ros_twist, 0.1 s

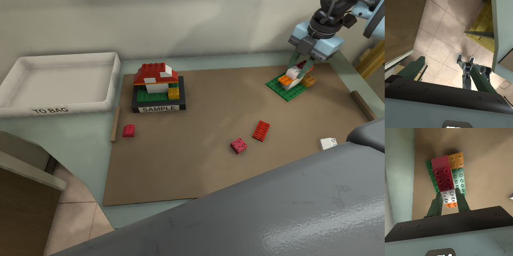R 500 -472 78, 1 1 -100, -97 -26 -1, 30. L 331 375 136, 0 0 -100, 0 -100 0, 110. Base. Head -20 58. Camera 191 -22 454, 50 -18 -85, -34 -94 0

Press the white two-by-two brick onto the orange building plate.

right_twist: {linear: {x: 0.001, y: 0.000, z: 0.070}, angular: {x: 0.00, y: 0.00, z: 0.00}}
right_gripper: {position: 0.000}
left_twist: {linear: {x: 0.000, y: 0.000, z: 0.000}, angular: {x: 0.00, y: 0.00, z: 0.00}}
left_gripper: {position: 0.110}
cmd_vel: {linear: {x: 0.000, y: 0.000}, angular: {z: 0.00}}
head: {pan: 0.00, tilt: 0.00}
